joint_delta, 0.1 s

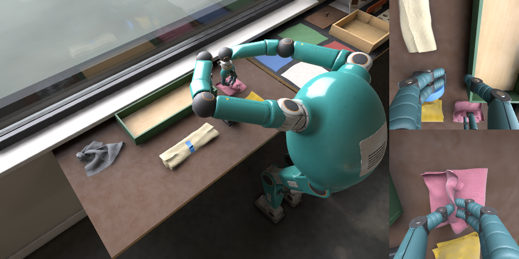R joints 118 8 -82 43 -94 95 -31, 564 76 40, 1 -22 -97, 2 -97 22, 0, tips 0 -8 144, 12 8 146, -12 9 146. L joints 121 88 -91 107 -76 82 43, 494 311 136, 0 -1 -100, 100 -1 0, 37, tips 0 28 146, 12 -26 147, -12 -26 147. Torso joints 375. Base. Camera -252 902 1119, 49 -34 -80, -59 -80 -2

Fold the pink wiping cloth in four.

R502481499472499498491500t500510495i500491497m500491497 L500500500500500500500501t500499500i500500500m500500500 B500500500
